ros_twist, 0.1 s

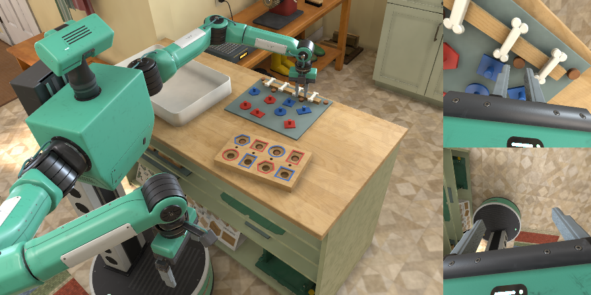R 524 -334 1133, 0 0 -100, 0 -100 0, 110. L 533 689 872, -2 -1 -100, 99 13 -3, 25. Base. Camera 850 -691 1882, -35 65 -68, 92 39 -10

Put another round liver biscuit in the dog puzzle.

right_twist: {linear: {x: 0.000, y: 0.000, z: 0.000}, angular: {x: 0.00, y: 0.00, z: 0.00}}
right_gripper: {position: 0.110}
left_twist: {linear: {x: 0.004, y: -0.002, z: -0.015}, angular: {x: 0.00, y: 0.00, z: 0.00}}
left_gripper: {position: 0.025}
cmd_vel: {linear: {x: 0.000, y: 0.000}, angular: {z: 0.00}}
